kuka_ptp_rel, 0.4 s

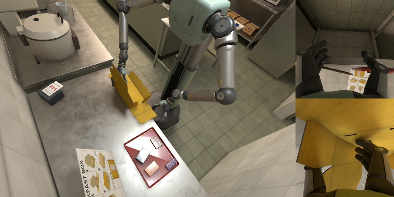R joints 57 43 -119 90 17 -9 -36, 528 -95 841, 52 60 -60, -82 54 -17, 56, tips 0 -38 145, 23 36 146, 0 36 146, -23 36 146. L joints 36 53 -116 104 35 -49 -12, 383 255 778, 61 -1 -79, 1 100 0, 89, tips 0 54 145, 23 -53 147, 0 -53 147, -23 -53 147. Torso joints 890. Base. Camera 869 598 1780, -42 -41 -81, -82 55 15

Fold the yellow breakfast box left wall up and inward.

R: PTP_REL {A1 -0.08, A2 -0.06, A3 -0.01, A4 -0.16, A5 0.07, A6 0.08, A7 0.01}
R: GRIP(54.4)
L: PTP_REL {A1 9.20, A2 7.74, A3 -2.84, A4 8.66, A5 -8.08, A6 4.87, A7 -9.45}
L: GRIP(90.2)
L: SET_ring({ring_x 0.0, ring_y -0.1, ring_z -1.0})
